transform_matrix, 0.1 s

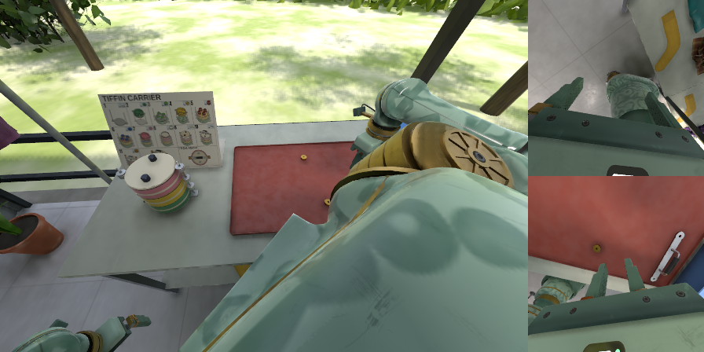R 123 -527 981, 1 0 -100, -28 -96 -1, 31. L 343 218 769, 0 0 -100, 0 -100 0, 110. Base. Head -50 52. Camera 108 -58 1385, 40 -47 -78, -76 -65 0
right matrix: 0.960 -0.280 0.007 0.123 -0.280 -0.960 0.003 -0.527 0.006 -0.005 -1.000 0.981; gripper: 0.031
left matrix: 1.000 0.000 -0.001 0.343 0.000 -1.000 0.000 0.218 -0.001 0.000 -1.000 0.769; gripper: 0.110
base: 0.000 0.000 0.000
head: -0.866 0.899

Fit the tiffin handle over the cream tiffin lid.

right matrix: 0.922 -0.387 0.001 0.084 -0.387 -0.922 -0.003 -0.564 0.002 0.002 -1.000 0.969
left matrix: 1.000 0.000 0.000 0.343 0.000 -1.000 0.000 0.218 0.000 0.000 -1.000 0.769
